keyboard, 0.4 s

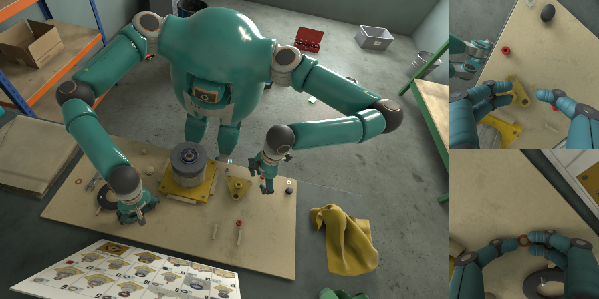R -183 755 261, 0 100 0, -84 0 -54, 13, tips 0 -17 129, 12 13 130, -12 14 130. L 195 674 362, 0 100 0, 32 0 -95, 34, tips 0 26 130, 12 -25 130, -12 -25 130. Base. Camera 766, 10 81 58, 99 -12 0

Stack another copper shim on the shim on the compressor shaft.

R> r5 x13 thumb 0 2 0 index 0 -1 0 middle 0 -1 0 L> x1
